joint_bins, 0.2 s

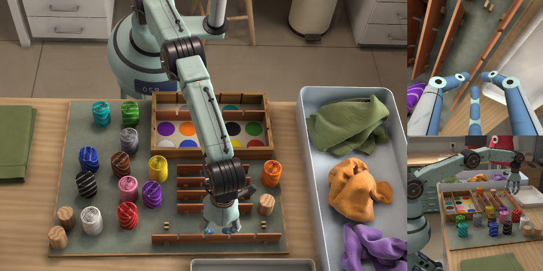R joints -13 57 34 -2 80 15, 653 151 928, -1 0 -100, 100 -4 -1, 24, tips 0 -20 146, 17 10 146, -17 10 146. Torso joints 241. Base. Camera 1279 6 2206, -58 8 -81, 7 100 5

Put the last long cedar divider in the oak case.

128 132 125 128 127 128 43 128 128 128 128 128 128 128 128 128 128 128 128 128
